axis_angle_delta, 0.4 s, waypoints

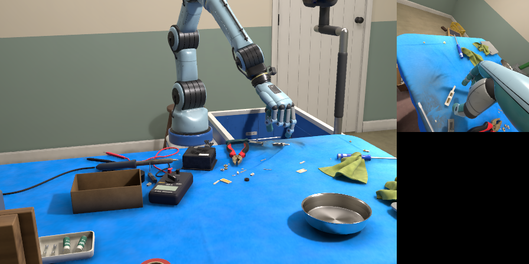R 40 539 64, 1 -4 -100, -50 86 -4, 35, tips 18 19 148, 18 93 149, 7 51 88, -12 48 79, -26 47 71. Camera 562 1871 497, -18 -94 -29, -98 19 -3

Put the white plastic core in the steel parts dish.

position: 0.4 -0.7 -0.1; rotation: 0.04 0.05 -1.00 21.3; gripper: 1.3; thumb: 0.1 1.3 -0.1; index: 0.1 -1.6 -0.1; middle: 0.0 0.0 0.0; ring: 0.0 0.0 -0.1; little: 0.1 0.0 -0.1
